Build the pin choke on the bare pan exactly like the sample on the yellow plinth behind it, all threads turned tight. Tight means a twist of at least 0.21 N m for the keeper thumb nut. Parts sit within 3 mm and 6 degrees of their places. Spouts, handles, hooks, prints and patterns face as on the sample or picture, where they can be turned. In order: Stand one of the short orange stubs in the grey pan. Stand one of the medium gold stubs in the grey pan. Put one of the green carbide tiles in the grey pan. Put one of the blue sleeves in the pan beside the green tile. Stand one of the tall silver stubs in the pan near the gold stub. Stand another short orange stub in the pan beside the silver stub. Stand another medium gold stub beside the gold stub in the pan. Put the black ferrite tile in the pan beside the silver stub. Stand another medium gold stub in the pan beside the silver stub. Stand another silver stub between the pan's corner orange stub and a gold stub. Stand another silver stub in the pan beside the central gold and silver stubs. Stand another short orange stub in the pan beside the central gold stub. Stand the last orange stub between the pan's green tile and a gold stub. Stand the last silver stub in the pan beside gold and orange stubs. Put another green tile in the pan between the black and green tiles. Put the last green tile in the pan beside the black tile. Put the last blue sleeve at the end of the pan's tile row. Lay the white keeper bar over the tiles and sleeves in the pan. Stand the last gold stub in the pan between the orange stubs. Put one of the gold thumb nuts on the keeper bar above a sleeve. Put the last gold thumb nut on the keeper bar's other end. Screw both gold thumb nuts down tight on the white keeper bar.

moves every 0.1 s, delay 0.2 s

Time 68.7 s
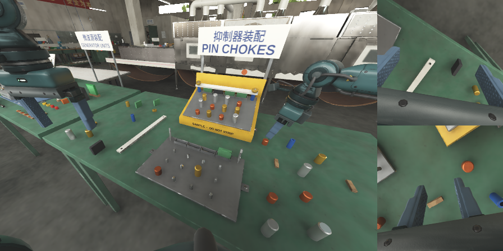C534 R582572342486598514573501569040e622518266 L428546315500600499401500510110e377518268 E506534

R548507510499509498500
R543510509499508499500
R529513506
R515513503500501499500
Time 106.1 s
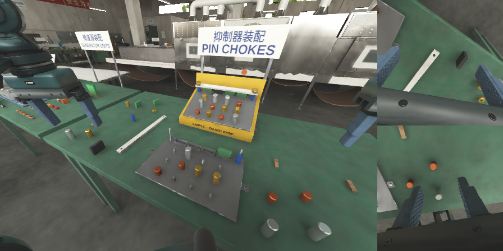C534 R592546297500600500592500461050e633520241 L429547321506599510400506508110e377520267 E506534

L502501527513498493500e497505495
L501499530515498493500e496507495
L501498533517498493500e496508495
L500495534519499493500e496509495
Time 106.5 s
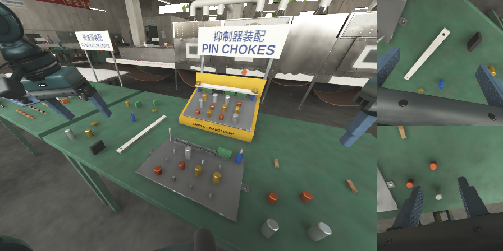C534 R592546297500600500592500461050e632520241 L430548333515594530401514507110e375523266 E506534

L498491535520499493500e495510493
L496488536522499494500
L495485536523500494500
L494482535525500495500
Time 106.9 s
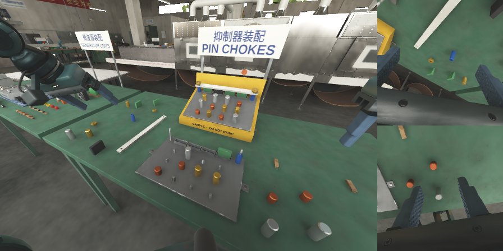C534 R592546297500600500592500461050e632520241 L429544349523579556403521510110e373527263 E506534

L492479533526500496500
L491475529527502497500
L490472525528503498500
L490470519529503499500
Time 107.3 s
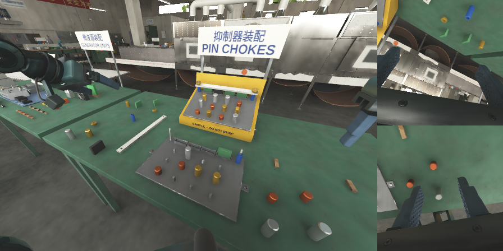C534 R592546297500600500592500461050e632520241 L425534365529546584404520521110e371532260 E506534

L492469513530504500500
L494468507530505501500
L495468501531506503500
L496466497532506508500
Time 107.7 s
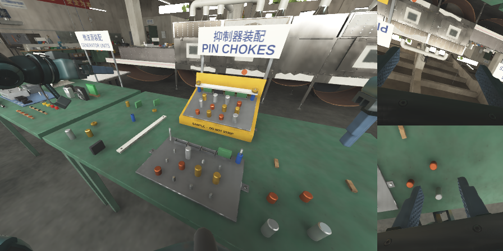C534 R592546297500600500592500461050e632520241 L422520370534506594406506534110e370538256 E506534

L499463498533505515500
L505464499531504522500
L512471499529505526500
L517480497527507528500
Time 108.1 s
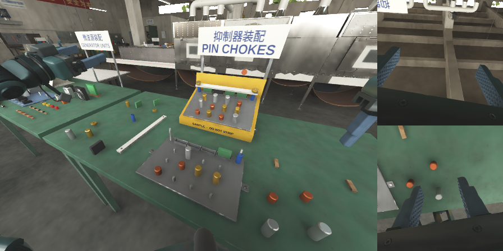C534 R592546297500600500592500461050e632520241 L423505369545473585413464535110e370540256 E506534

L522491495524508530500
L525502495520509531500
L526512496517510531500e505491514
L524523497514510532500e505494514
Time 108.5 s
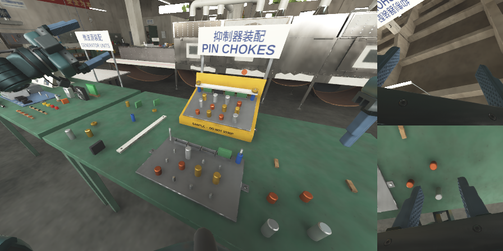C534 R592546297500600500592500461050e632520241 L433503368568473568445420524110e371534261 E506534

L520533499510510533500e505494513
L515538499508511533500e506493514
L512542496507512533500e506493513
L512544488507515536500e506492511
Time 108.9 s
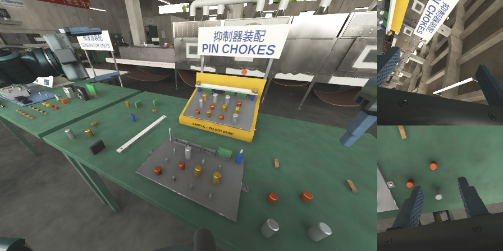C534 R592546297500600500592500461050e632520241 L440515367584499555488402517110e374531267 E506534

L510544479508519538500e506492511
L504544475508521538500
L495542476506520536500
L486538478504519535500
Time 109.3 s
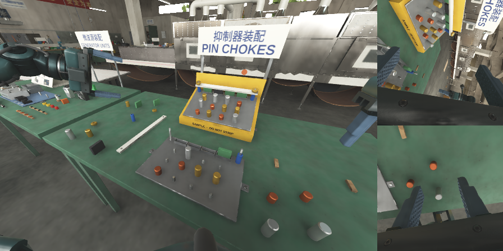C534 R592546297500600500592500461050e632520241 L444537358583547531550414498110e376528271 E506534

L479532481502516533500
L474527484500514531500e505494507
L471522486499513529500e505496508
L470517488498511526500
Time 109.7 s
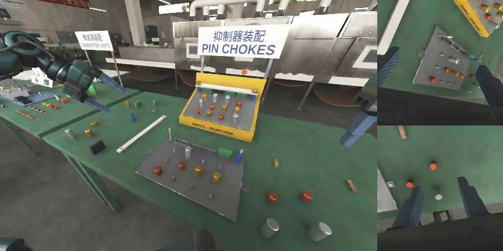C534 R592546297500600500592500461050e632520241 L436549350560579517580443481110e378525274 E506534

L470512489497509524500
L471507491497507522500
L474503493497505520500
L477501494497504517500e503498504
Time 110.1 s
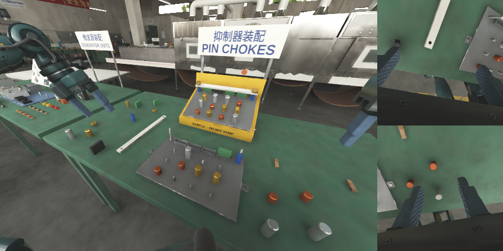C534 R592546297500600500592500461050e632520241 L423555346529596507592474470110e380522275 E506534

L480499494497504514500
L483498495497503512500
L487497497498501509500
L490498497499501506500
